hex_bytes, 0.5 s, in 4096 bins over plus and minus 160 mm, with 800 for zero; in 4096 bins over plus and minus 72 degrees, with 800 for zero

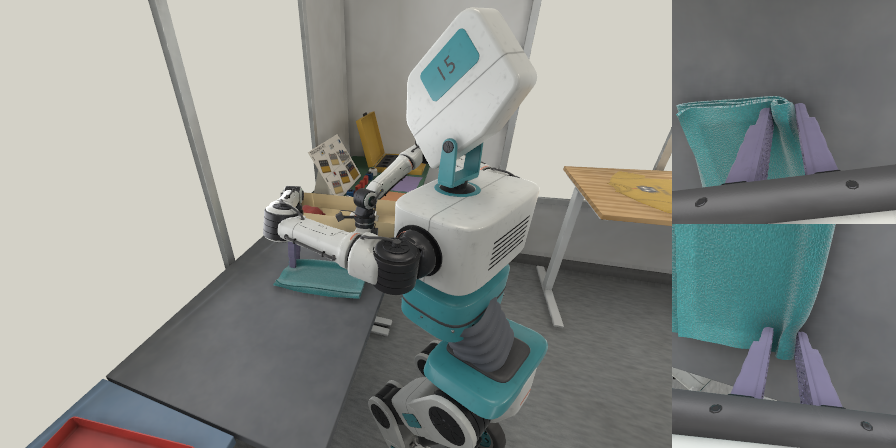R 55 657 869, -6 99 -14, 26 15 95, 26. L -195 656 936, -9 99 -14, 25 16 95, 26. Base. Camera 676, -3 47 88, 100 6 0

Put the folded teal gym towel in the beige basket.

80778780890E804809F2480977D8029017F5800F29800800800
